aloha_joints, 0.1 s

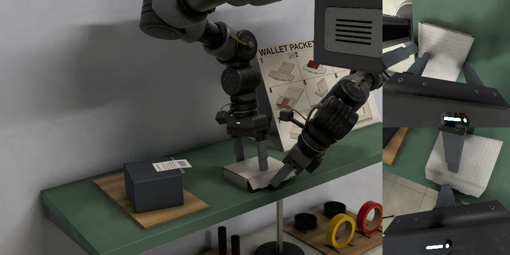R joints 46 6 -112 108 -9 -81 96, 328 81 20, 53 33 -78, 53 -85 0, 0. L joints 77 8 -114 91 -66 -3 82, 419 80 36, -17 0 -99, 99 -1 -17, 80. Torso joints 812. Camera -484 818 505, 81 -51 -30, -55 -84 -5
[1.350, 0.145, -1.990, 1.586, -1.146, -0.053, 1.432, 0.73, 0.800, 0.100, -1.954, 1.890, -0.149, -1.407, 1.680, 0.00, 0.812]

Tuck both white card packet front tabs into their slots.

[1.349, 0.145, -1.991, 1.583, -1.145, -0.051, 1.430, 0.73, 0.786, 0.107, -1.927, 1.875, -0.163, -1.393, 1.665, 0.00, 0.812]
